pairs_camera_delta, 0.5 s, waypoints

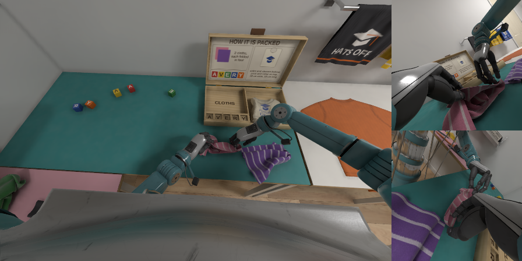R 203 62 667, 0 50 86, -100 8 -5, 26, tips 15 26 124, 21 67 125, 4 67 125. L 62 48 637, 58 -4 81, -29 92 25, 0, tips 16 -37 125, 22 -50 125, 3 -49 125. Base. Head 3 60. Camera 1418, 0 -50 -87

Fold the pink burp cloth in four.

R: position x=+0 y=+4 z=+6 grip=+1 thumb thumb_x=+0 thumb_y=+0 thumb_z=+0 index index_x=+0 index_y=+0 index_z=+0 middle middle_x=+0 middle_y=+0 middle_z=+0 | L: position x=+0 y=+0 z=+0 thumb thumb_x=+2 thumb_y=-20 thumb_z=-8 index index_x=-3 index_y=+13 index_z=-6 middle middle_x=+1 middle_y=+5 middle_z=-3 | base forward=+0 left=+0 turn_left=+0.0
